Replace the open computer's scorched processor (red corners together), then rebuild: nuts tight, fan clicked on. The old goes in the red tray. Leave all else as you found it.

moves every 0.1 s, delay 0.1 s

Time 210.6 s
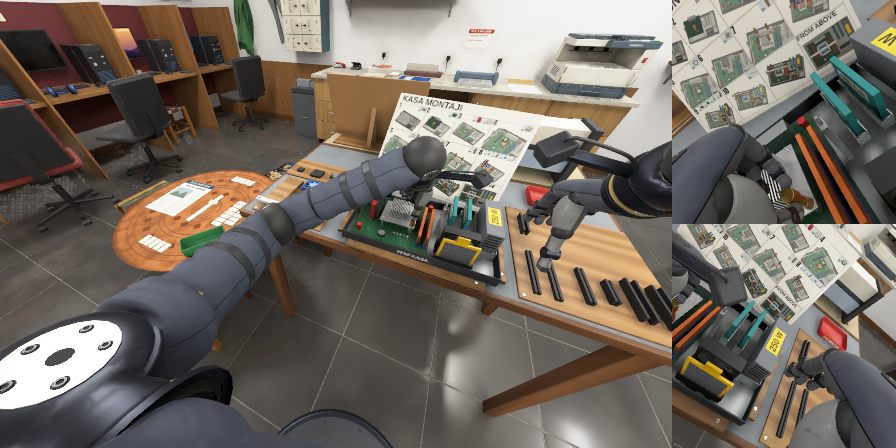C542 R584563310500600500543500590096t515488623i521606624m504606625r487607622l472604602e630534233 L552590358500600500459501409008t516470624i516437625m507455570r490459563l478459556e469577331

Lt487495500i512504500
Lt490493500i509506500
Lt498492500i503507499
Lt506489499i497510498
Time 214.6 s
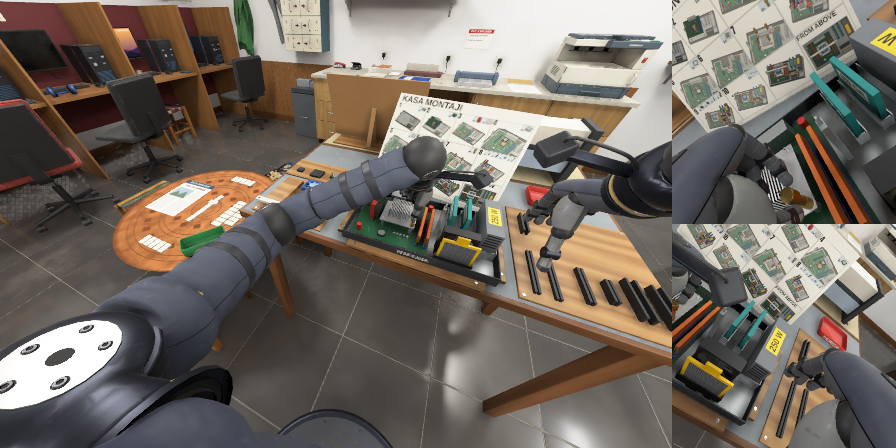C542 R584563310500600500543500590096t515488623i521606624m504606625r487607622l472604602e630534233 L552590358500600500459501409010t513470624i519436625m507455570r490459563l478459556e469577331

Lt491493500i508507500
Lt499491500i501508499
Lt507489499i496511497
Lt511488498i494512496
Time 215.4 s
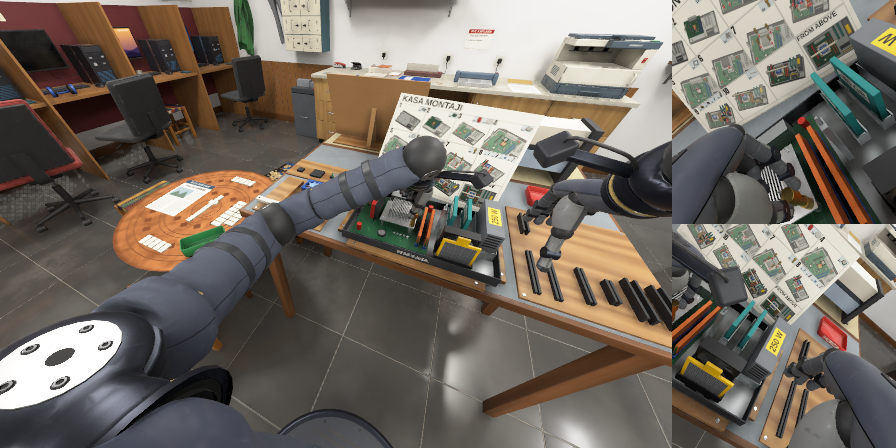C542 R584563310500600500543500590096t515488623i521606624m504606625r487607622l472604602e630534233 L552590358500600501459501409000t507463625i524444625m507455570r490459563l478459556e469577331

Li496508496
Lt511489496i496509496
Li496510496
Lt510487496
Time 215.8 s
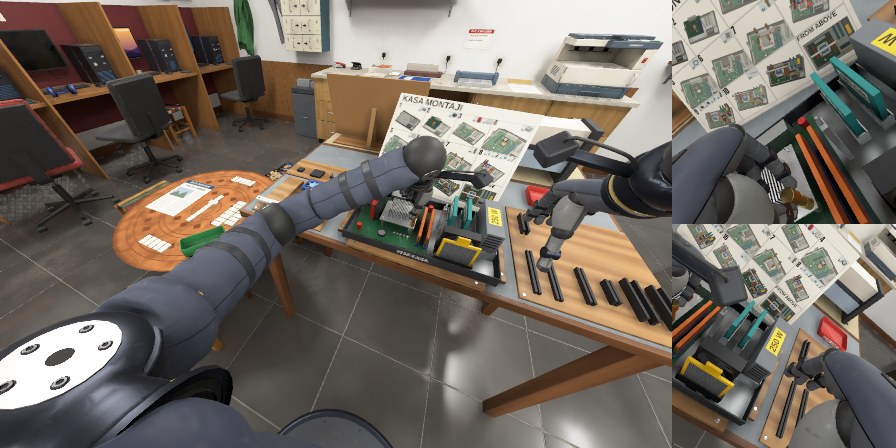C542 R584563310500600500543500590096t515488623i521606624m504606625r487607622l472604602e630534233 L552590358500600501459501409002t510465625i519442625m507455570r490459563l478459556e469577331

Li499511496
Lt504500499i498498500
Lt502503499i498495500
Lt501504499i500495500
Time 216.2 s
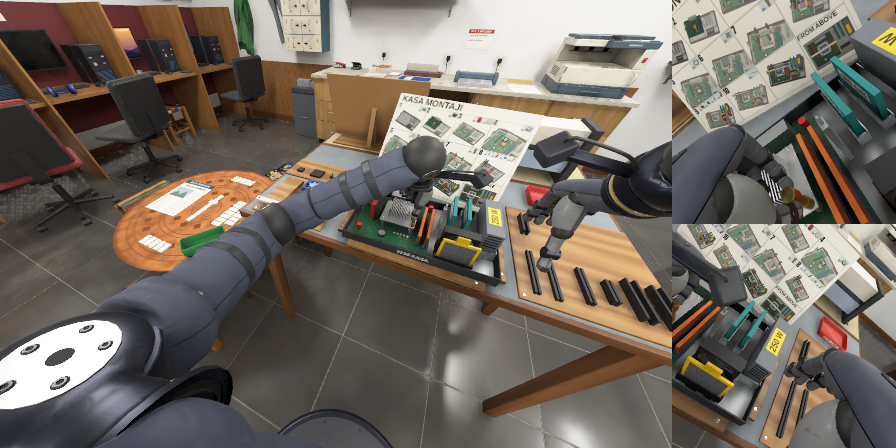C542 R584563310500600500543500590096t515488623i521606624m504606625r487607622l472604602e630534233 L552590358500600500459501409005t515467625i516440625m507455570r490459563l478459556e469577331

Lt497503500i503497500
Lt491500500i508500500
Lt488496500i512504500
Lt489493500i511506500
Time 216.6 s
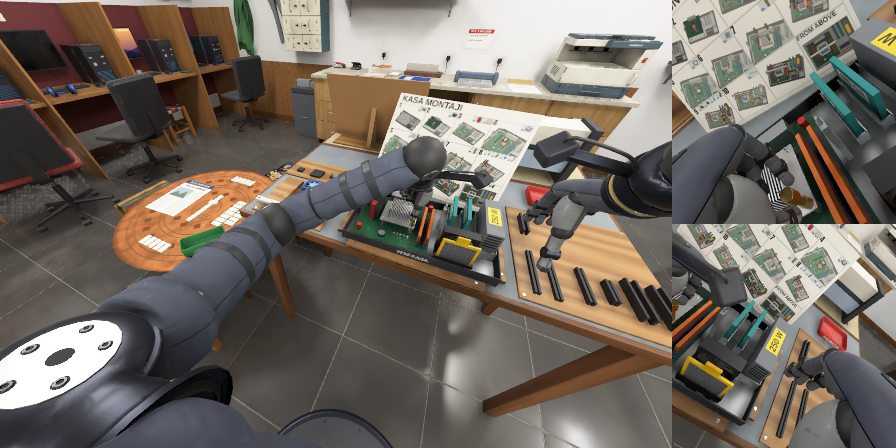C542 R584563310500600500543500590096t515488623i521606624m504606625r487607622l472604602e630534233 L552590358500600500459501409009t510470624i521437625m507455570r490459563l478459556e469577331

Lt496492500i505507499
Lt504490499i497510498
Lt509488498i493512496
Lt511492499i494509497
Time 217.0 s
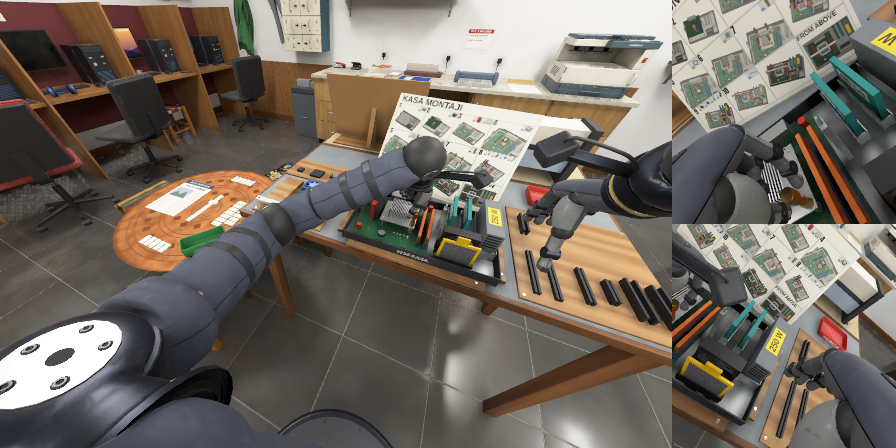C542 R584563310500600500543500590096t515488623i521606624m504606625r487607622l472604602e630534233 L552590358500600500459500409000t504462624i527446624m507455570r490459563l478459556e469577331

Lt511493499i496507498
hold
Lt511491498i497507497
Lt511490497i496508496
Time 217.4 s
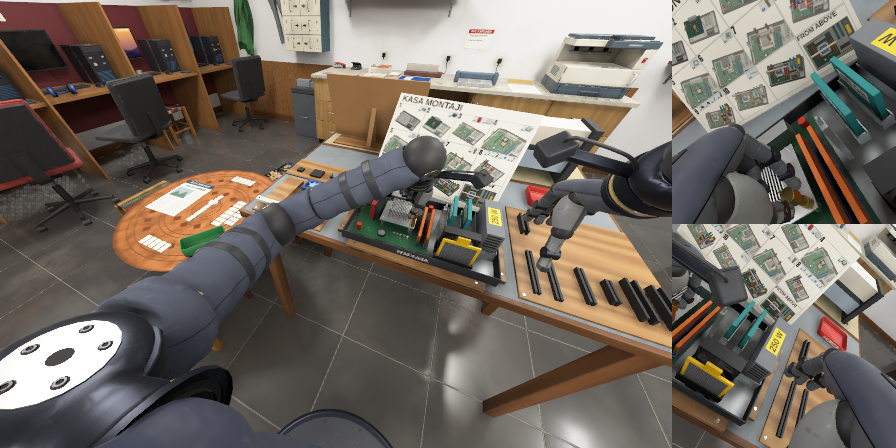C542 R584563310500600500543500590096t515488623i521606624m504606625r487607622l472604602e630534233 L552590358500600501459501409000t507463625i524444626m507455570r490459563l478459556e469577331

Lt511490496i496509495
Lt511489496i496510496
Li496510496
Lt509487495
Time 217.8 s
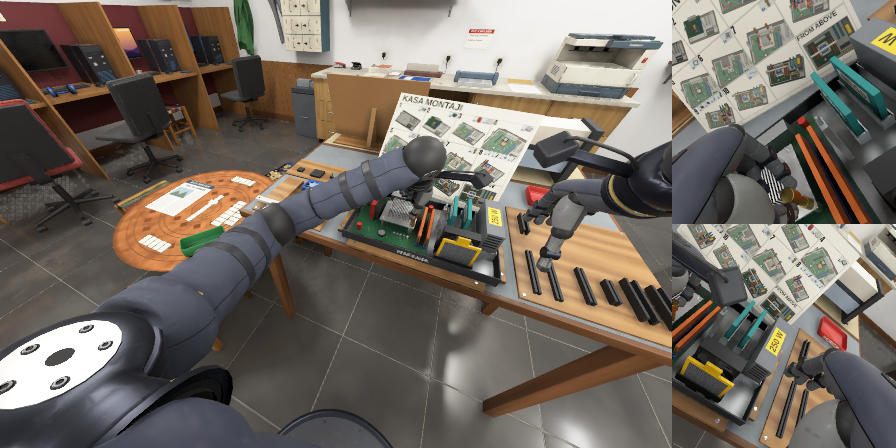C542 R584563310500600500543500590096t515488623i521606624m504606625r487607622l472604602e630534233 L552590358500600501459501409002t511466625i519442625m507455570r490459563l478459556e469577331

Lt504500500i497499500
Lt502502499i499496500
Lt501504500i499495500
Lt499503500i502496500
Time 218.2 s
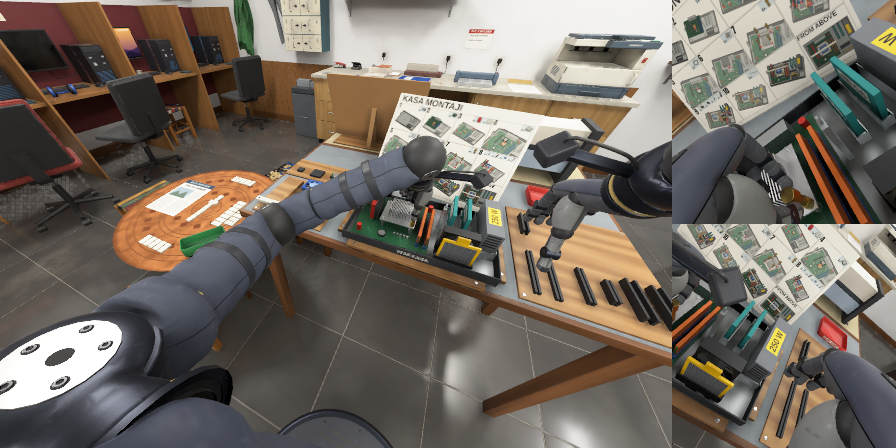C542 R584563310500600500543500590096t515488623i521606624m504606625r487607622l472604602e630534233 L552590358500600500459501409006t515468625i515439625m507455570r490459563l478459556e469577331

Lt494501500i507499500
Lt489497500i511502500
Lt487494500i511506500
Lt492493500i506507500
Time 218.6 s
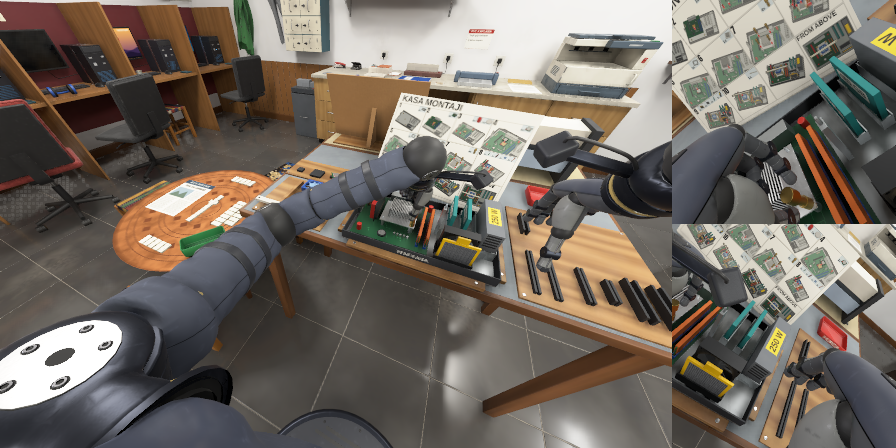C542 R584563310500600500543500590096t515488623i521606624m504606625r487607622l472604602e630534233 L552590358500600500459501409007t508469625i524437625m507455570r490459563l478459556e469577331

Lt501491499i500509499
Lt508488498i495511497
Lt511488498i494512496
Lt511493499i496507497
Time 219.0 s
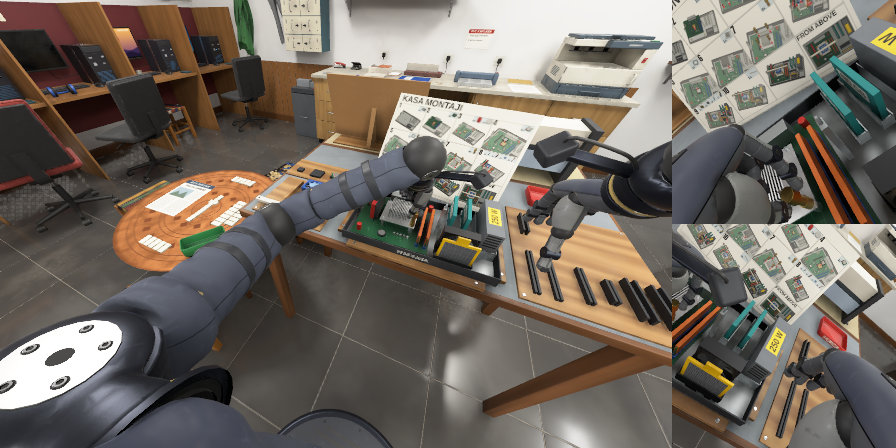C542 R584563310500600500543500590096t515488623i521606624m504606625r487607622l472604602e630534233 L552590358500600500459500409000t505461624i526446625m507455570r490459563l478459556e469577331

Li496507497
Lt511493498
Lt511491497i496507496
Lt511490496i496508496
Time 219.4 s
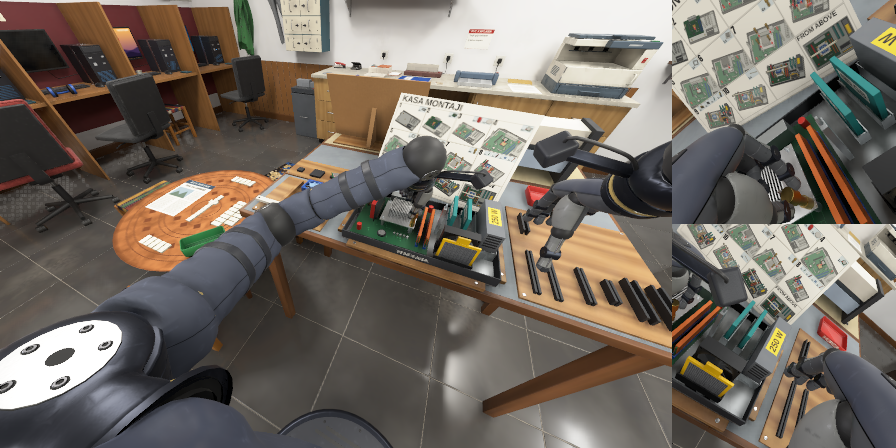C542 R584563310500600500543500590096t515488623i521606624m504606625r487607622l472604602e630534233 L552590358500600500459501409000t507463625i523444625m507455570r490459563l478459556e469577331

Lt511489496i496509496
Li496510496
Lt510487496
hold
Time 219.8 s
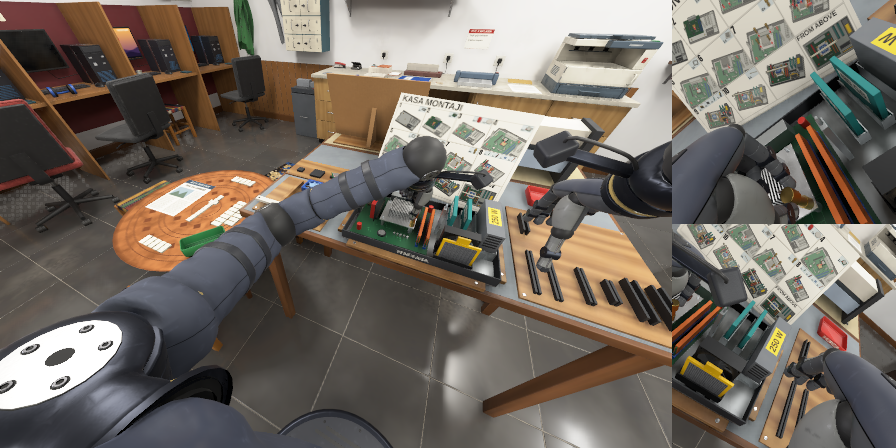C542 R584563310500600500543500590096t515488623i521606624m504606625r487607622l472604602e630534233 L552590358500600500459501409003t512466625i518441625m507455570r490459563l478459556e469577331

Lt503501499i498498500
Lt502504499i499495500
Lt501504499i500495500
Lt496502500i504497500
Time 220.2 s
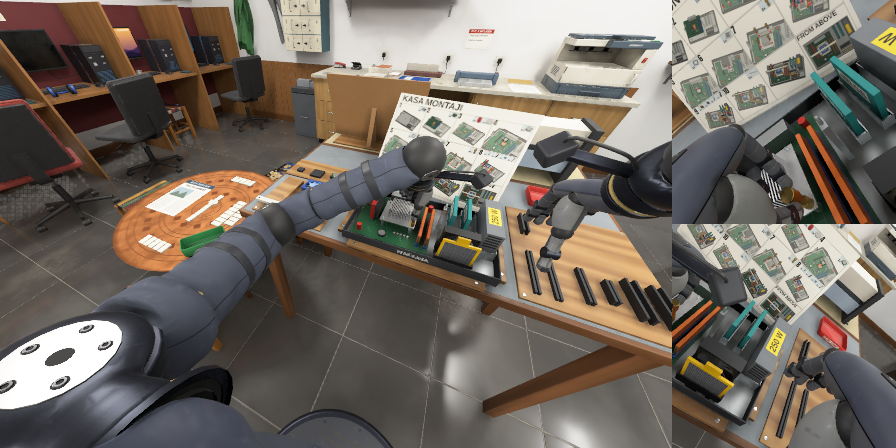C542 R584563310500600500543500590096t515488623i521606624m504606625r487607622l472604602e630534233 L552590358500600500459501409007t516469624i515438625m507455570r490459563l478459556e469577331

Lt490499500i509501500
Lt487495500i512505500
Lt490493500i509506500
Lt498492500i503507499
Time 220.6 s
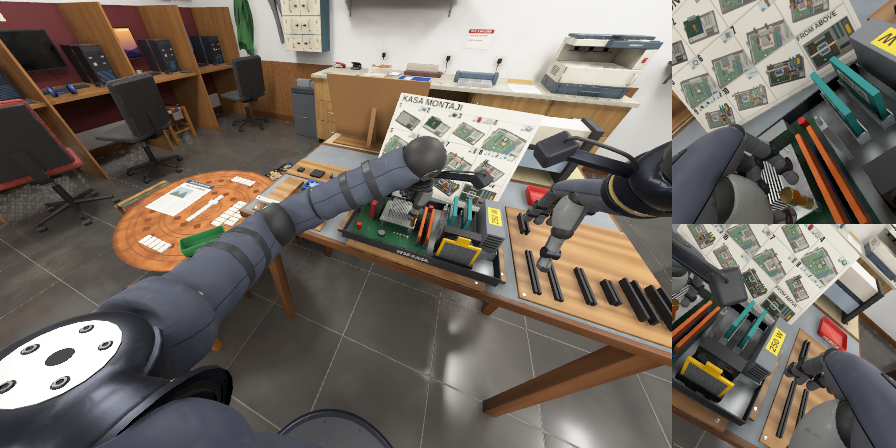C542 R584563310500600500543500590096t515488623i521606624m504606625r487607622l472604602e630534233 L552590358500600500459501409005t505468624i526439625m507455570r490459563l478459556e469577331

Lt506489499i497510498
Lt510488498i494512496
Lt511492499i495508498
hold
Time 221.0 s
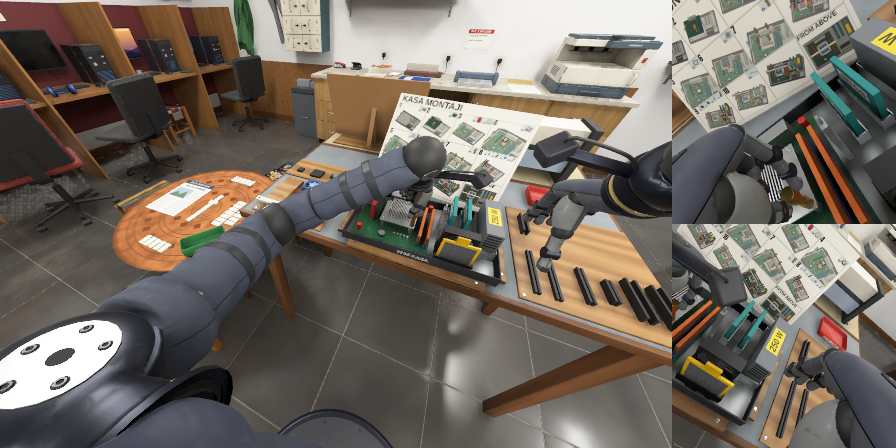C542 R584563310500600500543500590096t515488623i521606624m504606625r487607622l472604602e630534233 L552590358500600500459501409000t505462624i526446625m507455570r490459563l478459556e469577331

Lt510493498i496507497
Lt511491497
Li496508496
Lt511489496i496509496
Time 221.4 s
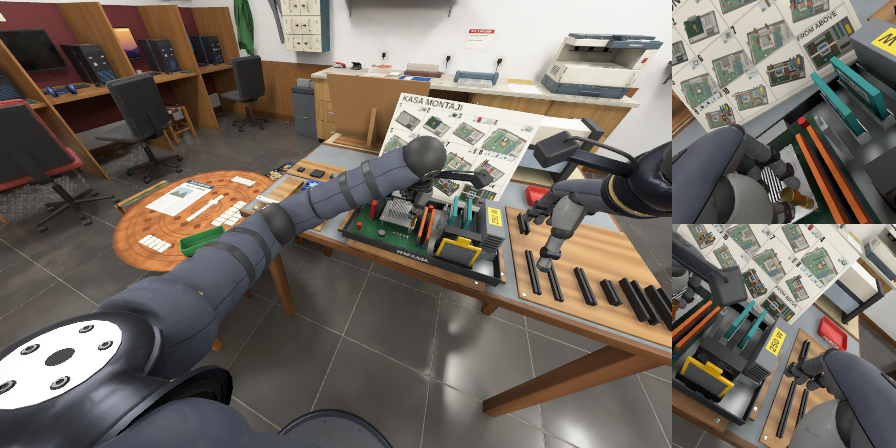C542 R584563310500600500543500590096t515488623i521606624m504606625r487607622l472604602e630534233 L552590358500600500459501409000t508464624i523444625m507455570r490459563l478459556e469577331

Lt511488496i496509496
Li496510496
Lt509487496i498511496
Lt504500500i498499500
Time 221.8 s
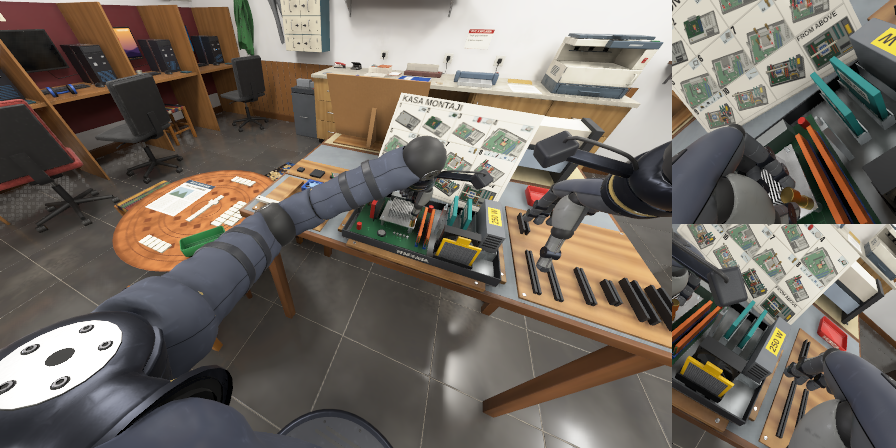C542 R584563310500600500543500590096t515488623i521606624m504606625r487607622l472604602e630534233 L552590358500600501459501409003t513466625i517441625m507455570r490459563l478459556e469577331

Lt502503499i499496500
Lt501504499i499495500
Lt498503500i502496500
Lt493500500i508499500
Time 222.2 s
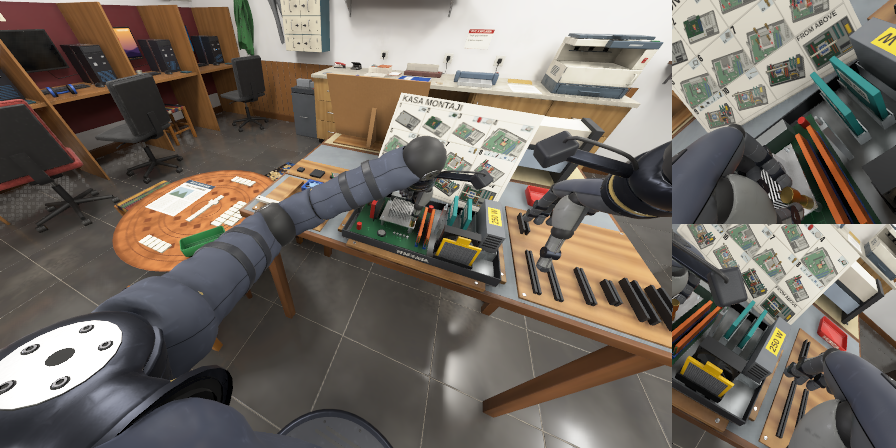C542 R584563310500600500543500590096t515488623i521606624m504606625r487607622l472604602e630534233 L552590358500600500459501409008t516469624i515437625m507455570r490459563l478459556e469577331

Lt488496500i511503500
Lt488493500i511506500
Lt494493500i505507500
Lt503491499i499509498
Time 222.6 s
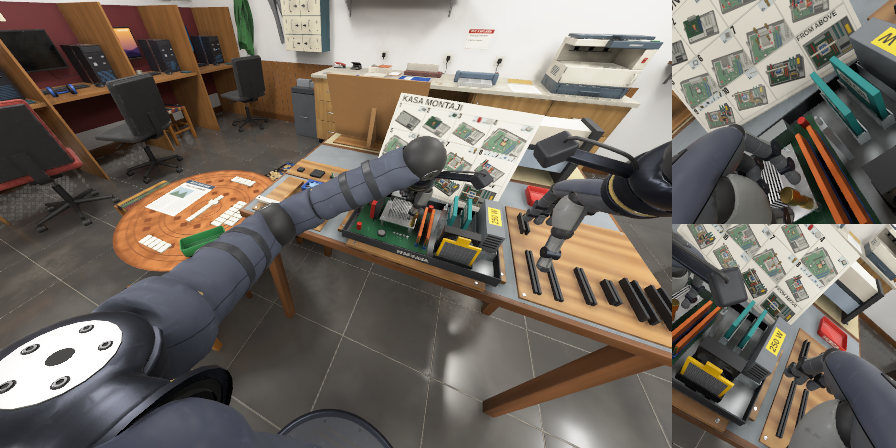C542 R584563310500600500543500590096t515488623i521606624m504606625r487607622l472604602e630534233 L552590358500600500459501409003t503466625i528440626m507455570r490459563l478459556e469577331

Lt509488498i494512496
Lt510488498i494512496
Lt511493499i496507498
hold
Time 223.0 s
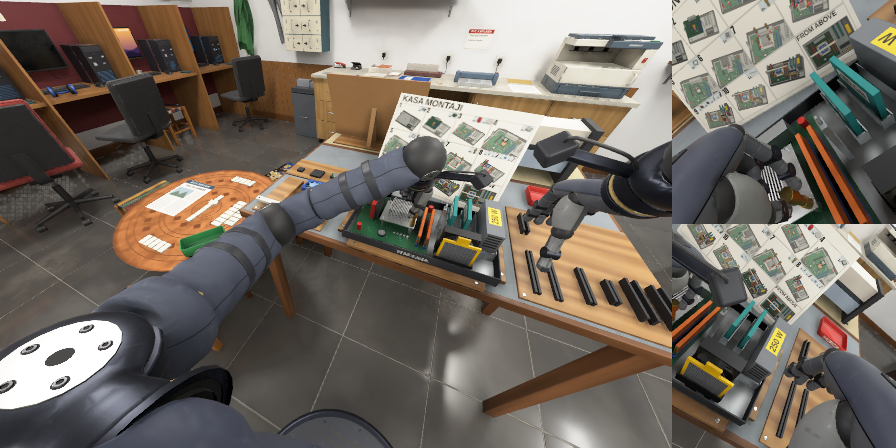C542 R584563310500600500543500590096t515488623i521606624m504606625r487607622l472604602e630534233 L552590358500600500459501409000t505461624i525446625m507455570r490459563l478459556e469577331

Lt511492498i496507497
Lt511491497i496508496
Lt511490496
Lt511489496i497510496
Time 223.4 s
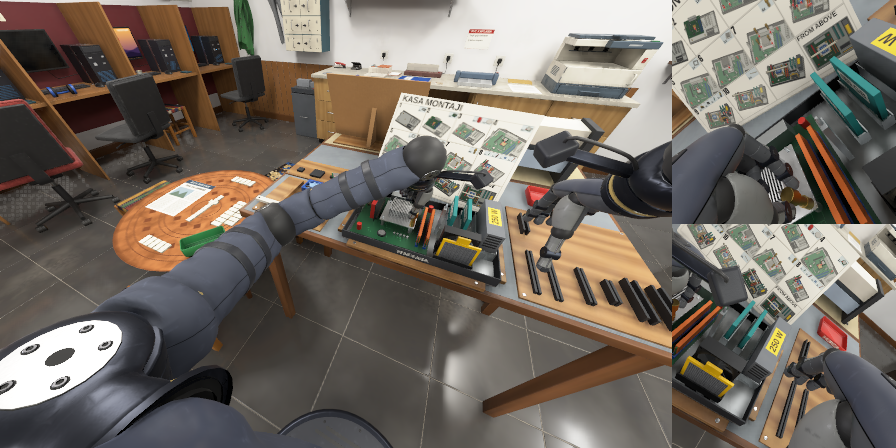C542 R584563310500600500543500590096t515488623i521606624m504606625r487607622l472604602e630534233 L552590358500600501459501409000t508464625i522443625m507455570r490459563l478459556e469577331

Li497510496
Lt510487496
hold
Lt504502500i498497500
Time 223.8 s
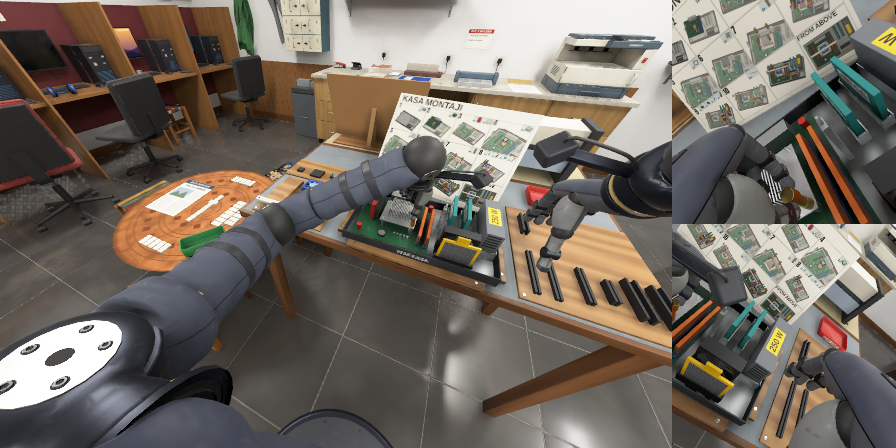C542 R584563310500600500543500590096t515488623i521606624m504606625r487607622l472604602e630534233 L552590358500600501459501409003t513466625i517441625m507455570r490459563l478459556e469577331

Lt502504500i498494500
Lt500504500i499495500
Lt495502500i505497500
Lt490498500i510502500
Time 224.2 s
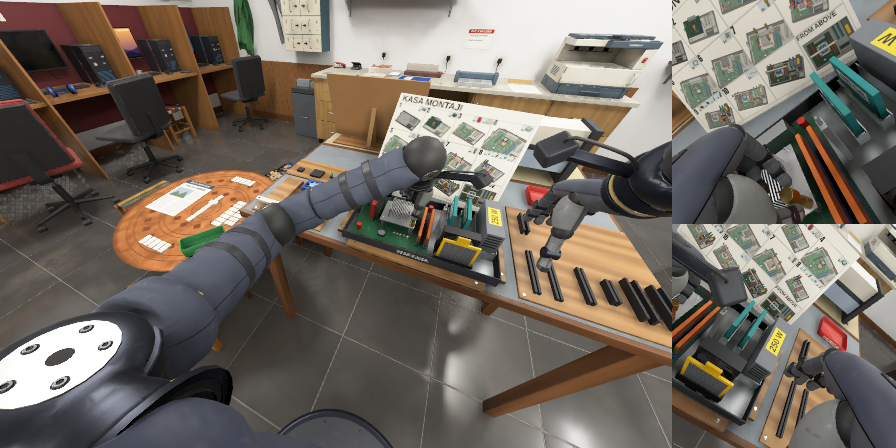C542 R584563310500600500543500590096t515488623i521606624m504606625r487607622l472604602e630534233 L552590358500600500459501409009t515470625i516436625m507455570r490459563l478459556e469577331

Lt488494500i512505500
Lt491493499i508507499
Lt499491499i501508499
Lt507489498i496511497
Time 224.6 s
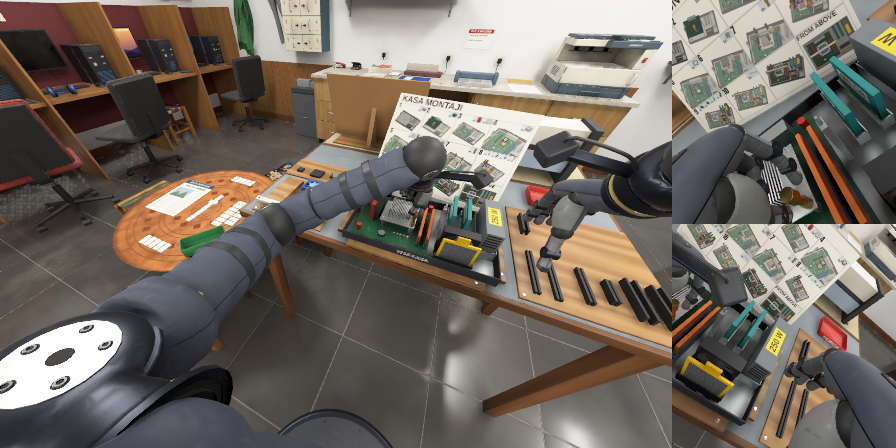C542 R584563310500600500543500590096t515488623i521606624m504606625r487607622l472604602e630534233 L552590358500600500459501409001t503465625i528441625m507455570r490459563l478459556e469577331

Lt511488498i494512497
Lt511493499i496507498
hold
Lt511493498i496507497
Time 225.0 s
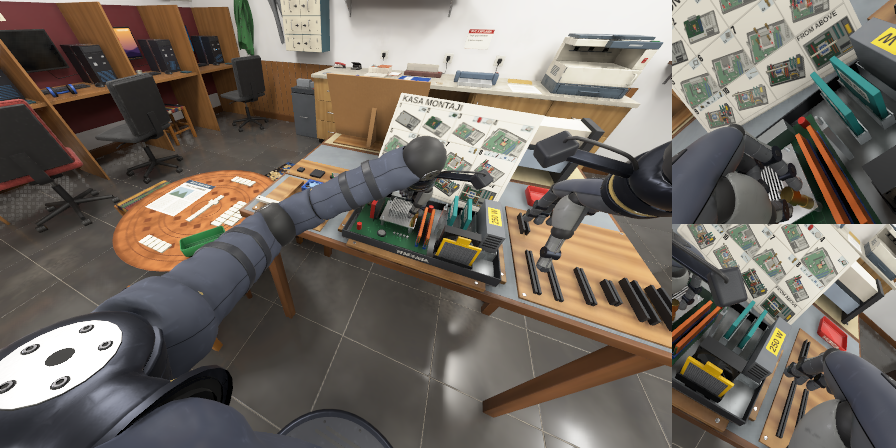C542 R584563310500600500543500590096t515488623i521606624m504606625r487607622l472604602e630534233 L552590358500600501459501409000t506462624i525445625m507455570r490459563l478459556e469577331

Li496508496
Lt511490497i495508496
Lt511489496
Lt511488496i496510496
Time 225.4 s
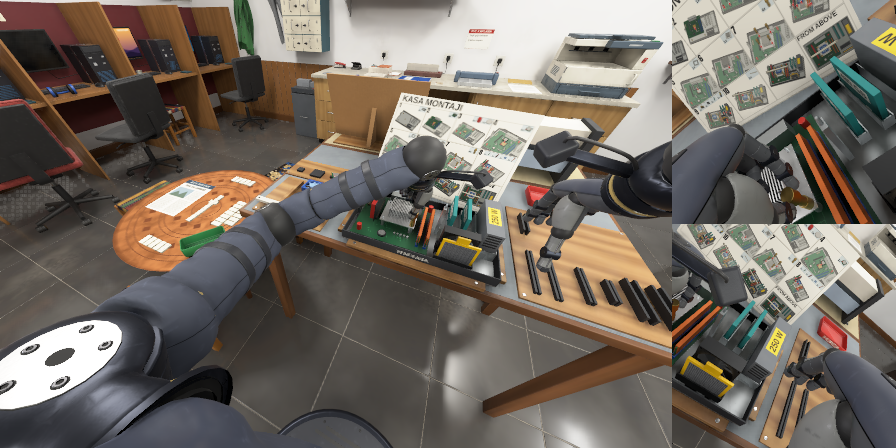C542 R584563310500600500543500590096t515488623i521606624m504606625r487607622l472604602e630534233 L552590358500600501459501409001t509465625i521443625m507455570r490459563l478459556e469577331

hold
hold
Lt504500500i498498500
Lt503503499i498495500
